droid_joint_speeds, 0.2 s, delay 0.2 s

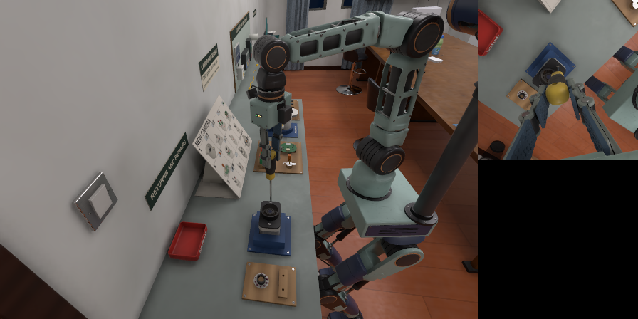R joints -17 -1 -1 96 0 85 -124, 392 100 304, -1 0 -100, -65 -76 1, 31. Torso joints 306. Base. Camera 438 657 731, 7 -79 -61, -100 -3 -7

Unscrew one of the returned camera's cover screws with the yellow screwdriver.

[0.04, -0.01, 0.02, 0.01, 0.02, -0.02, 2.12, 1.00, 0.000, 0.000, 0.000, 0.00]
